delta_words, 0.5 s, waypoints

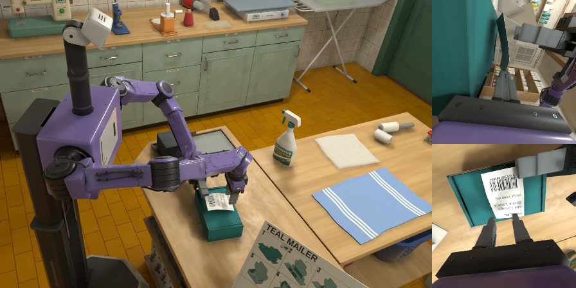R 166 1134 1124, -3 100 9, -26 -9 96, 36. L 66 1158 1153, 25 0 -97, 0 -100 0, 0. Base. Camera 2111, 6 62 79, 100 -9 0

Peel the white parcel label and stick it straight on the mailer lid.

R left 6 down 47 away 18 tipnear 5 tipright 2 L down 13 tipaway 0 close 1 B500500500
